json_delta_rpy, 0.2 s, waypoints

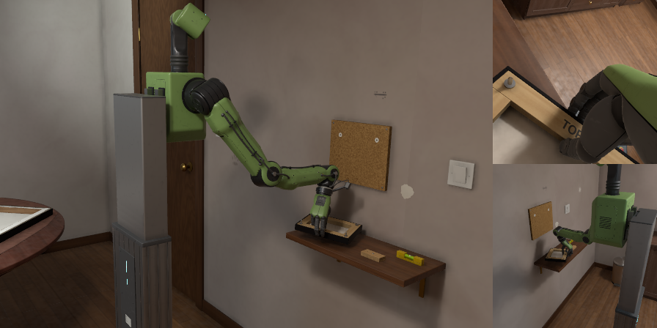R 493 -315 930, 19 15 -97, -87 -43 -23, 27, tips 15 25 124, 24 68 125, 7 66 125, -10 42 56. Base. Camera -789 -1494 1517, 60 78 -19, 79 -61 2

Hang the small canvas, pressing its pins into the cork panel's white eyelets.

{"arm": {"position": {"x": 7.0, "y": 5.3, "z": 2.2}, "rotation": {"roll": 1.5, "pitch": -5.5, "yaw": 14.5}, "grip": 0.13, "thumb": {"thumb_x": 3.4, "thumb_y": 33.7, "thumb_z": -13.2}, "index": {"index_x": -2.2, "index_y": -16.5, "index_z": -5.2}, "middle": {"middle_x": -1.4, "middle_y": -15.9, "middle_z": -6.9}, "ring": {"ring_x": 0.0, "ring_y": -0.4, "ring_z": 0.8}}, "base": {"forward": -0.1, "left": 0.0, "turn_left": 0.0}}
